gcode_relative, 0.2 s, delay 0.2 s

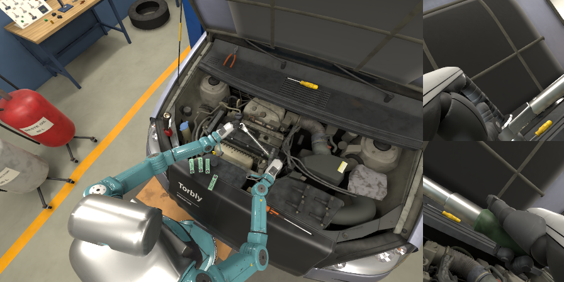R 714 -229 989, 75 8 -66, 65 -23 72, 0, tips 68 96 77, 21 36 73, 5 33 62. L 750 29 1056, 85 -34 -40, -35 18 -92, 0, tips 21 -44 80, 17 -51 125, 6 -43 75. Base. Camera 200 -247 2006, 35 33 -88, 59 -81 -7

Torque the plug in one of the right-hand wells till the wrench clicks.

G4 P0
